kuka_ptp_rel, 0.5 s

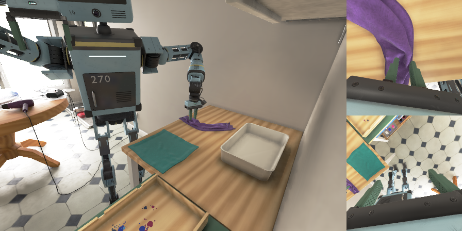R joints 131 38 -75 100 118 -115 71, 392 -183 492, 0 0 -100, 0 -100 0, 110. L joints 68 106 -96 130 66 -52 34, 194 481 55, 0 1 -100, 3 -100 -1, 26. Torso joints 486. Base. Camera 1036 -36 510, -83 37 -41, 39 92 2

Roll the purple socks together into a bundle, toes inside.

R: PTP_REL {A1 0.11, A2 0.00, A3 0.05, A4 -0.01, A5 0.05, A6 -0.05, A7 0.04}
L: PTP_REL {A1 4.37, A2 -0.75, A3 8.62, A4 -18.43, A5 20.73, A6 -7.79, A7 -33.16}
L: GRIP(34.7)
